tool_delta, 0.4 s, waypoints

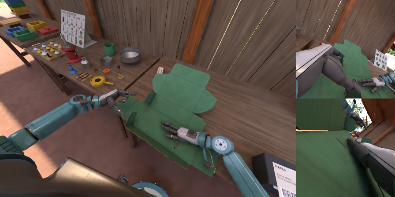R 147 602 236, -29 93 24, -77 -37 51, 30, tips 55 104 75, 27 144 96, 4 154 101. L -94 441 341, 89 25 -37, -41 16 -90, 71, tips 15 12 123, 16 -106 124, 6 -44 75. Base. Head 20 50. Camera 1333, 0 76 64, 100 0 0

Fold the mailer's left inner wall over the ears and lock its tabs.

R501489512509501500484t501500500i497486512m501483516 L453563430506516487500t500500500i500500500m500500500 B500500500
